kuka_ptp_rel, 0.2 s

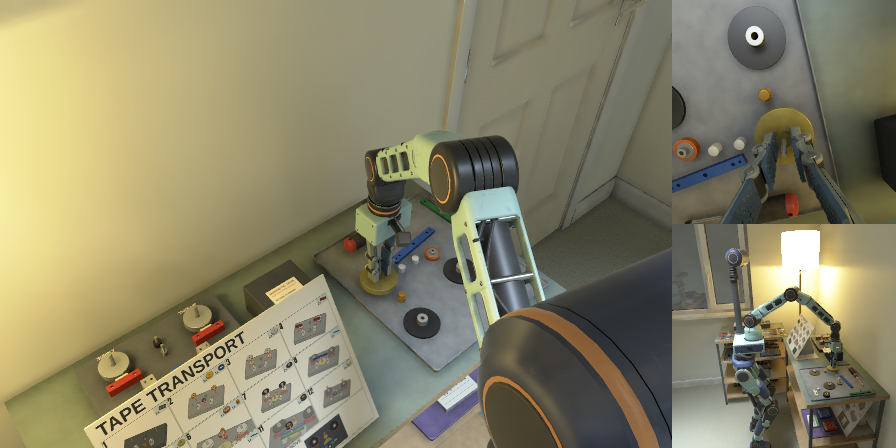R joints 28 52 3 80 -4 48 -22, 563 -258 58, 1 0 -100, 2 100 0, 19. Torso joints 373. Base. Camera -60 388 1056, 55 -46 -70, -65 -76 0

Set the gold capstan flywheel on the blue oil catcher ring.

PTP_REL {A1 -1.70, A2 -2.49, A3 0.02, A4 0.23, A5 0.16, A6 2.28, A7 1.62}
GRIP(11.4)
